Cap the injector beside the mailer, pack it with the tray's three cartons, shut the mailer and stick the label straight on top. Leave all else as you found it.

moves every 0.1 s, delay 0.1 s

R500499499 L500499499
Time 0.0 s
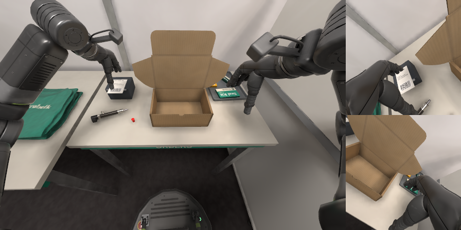C552 R551559315500600500493500600096t515488623i521606624m504606625r487607622l472604602e617556284 L443569353500600500508500400096t515512623i521394624m504394625r487393622l472396602e393559283

hold
Li501500500r500511501l500502501
Li502500500m501500500r500542494l502524507
Li502500500m502500500r502564467l506554496
Lr503552448l507562468
Lr502524453l504539454
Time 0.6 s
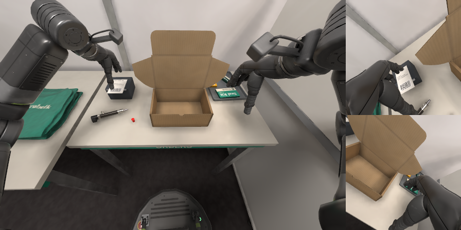C552 R551559315500600500493500600096t515488623i521606624m504606625r487607622l472604602e617556284 L443569353500600500508500400096t515512623i523395624m505394625r488436614l474422609e393559283

Li501500500l502512463
Lr500500493l500499483
Lr500500498
Lr500500498
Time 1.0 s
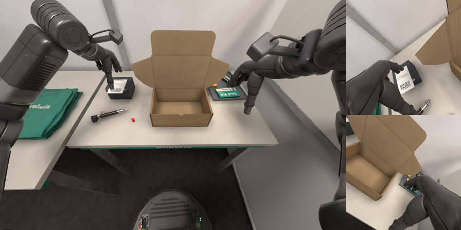C552 R551559315500600500493500600096t515488623i521606624m504606625r487607622l472604602e617556284 L443569353500600500508500400096t515512623i524395624m506394625r490460568l478461562e393559283

Ri501500500r500489501l500498501 Ll501500499
Ri502500500m501500500r500458494l502476507
Rm502500500r502436467l506446496
Rm502500500r503448447l507438468
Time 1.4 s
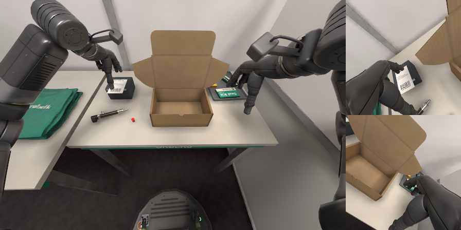C552 R551559315500600500493500600096t515488623i522605624m504606625r487578620l473590608e617556284 L443569353500600500508500400096t515512623i524395624m506394625r490460566l479461560e393559283

Ri501500500r502475456l504461454
Rl502488462
Rl500500484
Rr500501495l501500495
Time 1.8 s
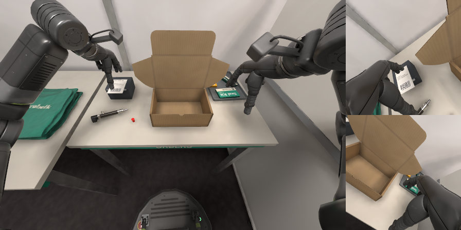C552 R551559315500600500493500600096t515488623i524605624m506606625r490539571l478539563e617556284 L443569353500600500508500400096t515512623i524395624m506394625r490460566l479461560e393559283

R500496498 L500496499
R500491498e499493498 L500490498e504498500
R499484498501500500500l500501499e499487496 L500483497501500500500e507493498
R499478497e499481493 L500477497e508486496
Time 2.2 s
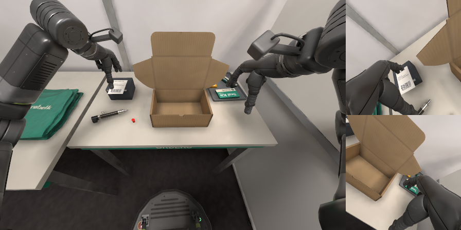C551 R551559316500600500493500600096t515488623i524605624m506606625r490540567l479538560e616557285 L443568353500600500508500400096t515512623i524395624m506394625r490460566l479461560e393561284

R500474497e498477493 L499474498e508481496
R500469499e497475495 L499469499e510478498
R500470500e497475496 L500470500e510478498
R500474500e498477495 L500474500e507479497
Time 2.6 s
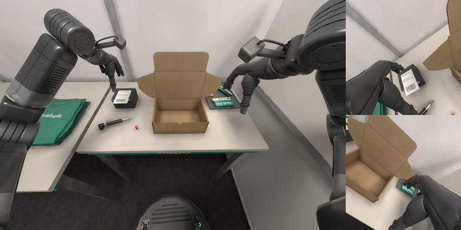C548 R551559322500600501492499600096t515488623i524605624m506606625r490540566l479539560e615559289 L442568359500600500508500400096t515512623i524395624m506394625r490460566l479461560e396565289

R500477499e499479495 L500477500e506479496
R499477499e499479495 L500478499e505480496
R499477499e499479495 L500477499e505480496
R500478499e499479495 L500478499e505480497
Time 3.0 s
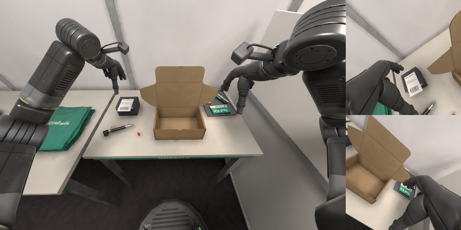C546 R550560327500600500492500600096t515488623i524605624m506606625r490540566l479539560e614561292 L442570364500600500508500400096t515512623i524395624m506394625r490460566l479461560e399567292

R500479499e499480496 L499479499e505481497
R500480500e499481496 L499480499e505482497
R499478500e498479497 L500478499e506481498
R499477499e498479497 L500477500e506480499
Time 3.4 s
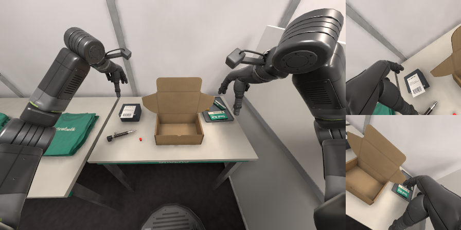C544 R550562331500600500493500600096t515488623i524605624m506606625r490540566l479539560e613562294 L441572368500600500508500400096t515512623i524395624m506394625r490460566l479461560e400569295

R500476499e498479498 L500478500e506481499
R500480500e498482498 L499481499e506484499
R500484500e499484497 L500484499500500500500e506487498
R499491499 L500492499e505494499
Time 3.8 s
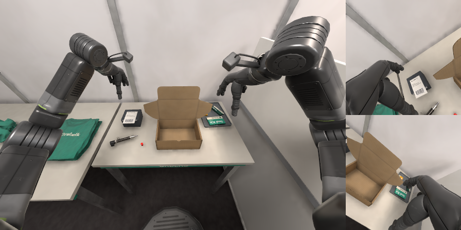C543 R550563334500600500492500600096t515488623i524605624m506606625r490540566l479539560e612564296 L441573371500600500508500400096t515512623i524395624m506394625r490460566l479461560e403571297

R500497499500500500500 Le504500500
hold
L499498499500500500500
hold
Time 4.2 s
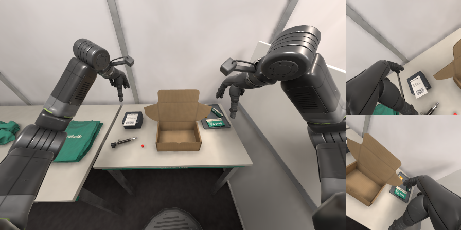C543 R550565334500600500492500600096t515488623i524605624m506606625r490540566l479539560e612564295 L441575372500600500508500400096t515512623i524395624m506394625r490460566l479461560e404573297

hold
R488506500500499500500t500503501i500494501m500497500e497497503 L496509496500499500500t500497501i500506501m500503500
R475515503500497500500t500508501i500489501m500492500e494493506 L491523493500497500500t500492501i500511501m500508500
R462525506500494500500t500512501i500486501m500488500e492489508 L484537490500495500500t500488501i500514501m500512500
R454531507500492500500t500511501i500488500m500488500e486497513 L481545488500494500500t500489500i500512500m500512500
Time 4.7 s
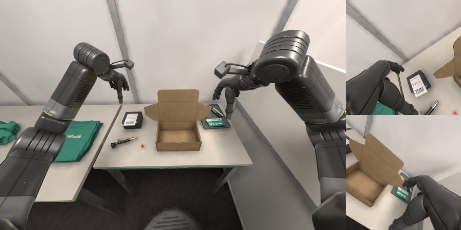C543 R545568335500600500491500600096t515491624i524599625m506603625r490540566l479539560e611563297 L440579371500600500509500400096t515509624i524401625m506397625r490460566l479461560e402576295

R449535507499489500500t500511500i500489500m500488500e477508518 L479550486500492500500t500488500i500511500m500512500
R448537507499488501500t500512500i500489500m500488500 L480552485500492500500t500488500i500511500m500512500
R449537508500487501500t500511500i500489500m500488500 L480551486500492500500t500486500i500512500m500512500
R449538507500487501500t500511500i500489500m500488500 L480552485500492500500t500488500i500512500m500512500
